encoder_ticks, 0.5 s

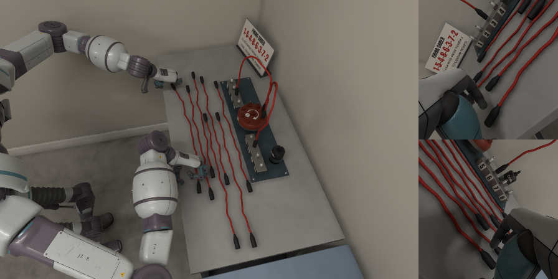R joints 82 49 -71 126 24 -111 70, 619 -246 839, -11 -39 -91, 96 -28 0, 38, tips 23 17 146, 22 97 145, 9 54 93. L joints 88 57 -73 114 30 -75 40, 742 296 838, 9 39 -91, -97 22 0, 38, tips 23 -17 147, 23 -98 147, 9 -54 93. Torso joints 417. Base. Camera 491 -655 1835, 24 47 -85, 89 -46 0
2985,2609,1237,3476,2320,779,2840,38,23,17,146,22,97,145,9,54,93,3046,2693,1221,3340,2385,1193,2502,38,23,-17,147,23,-98,147,9,-54,93,417,0,0,2048

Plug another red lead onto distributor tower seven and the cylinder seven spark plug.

2979,2604,1247,3440,2320,787,2851,15,24,34,134,26,84,135,9,54,93,3043,2641,1226,3302,2354,1116,2571,13,24,-35,133,26,-80,136,9,-54,93,417,0,0,2048
